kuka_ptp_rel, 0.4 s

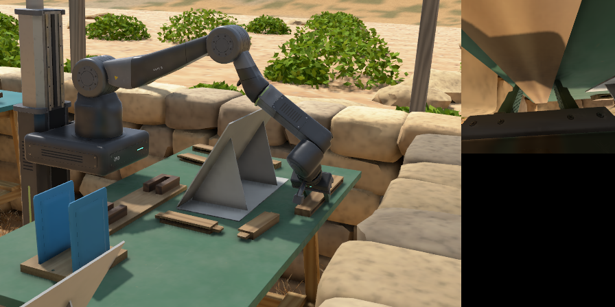R joints -3 80 44 53 65 67, 725 160 17, 1 72 -69, -100 2 0, 54. Torso joints 529. Base. Camera 1149 -1520 615, -37 89 -27, 92 40 4

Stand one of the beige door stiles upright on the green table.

PTP_REL {A1 -0.15, A2 -0.73, A3 0.41, A4 -0.07, A5 0.05, A6 0.43}
GRIP(34.8)
